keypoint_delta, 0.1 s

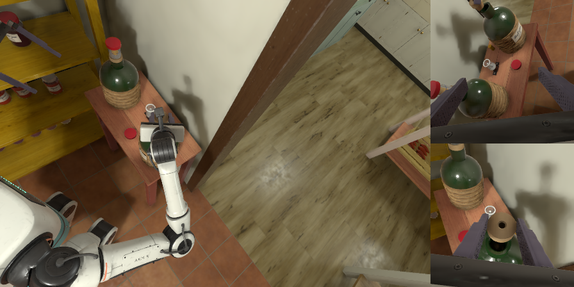R -15 734 430, -8 64 76, 100 0 10, 50. L -394 683 510, 74 68 -4, -43 42 -80, 128. Camera 1058, 23 88 41, 97 -25 0

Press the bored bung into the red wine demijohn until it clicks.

R501502493509500500489500498 L500500500
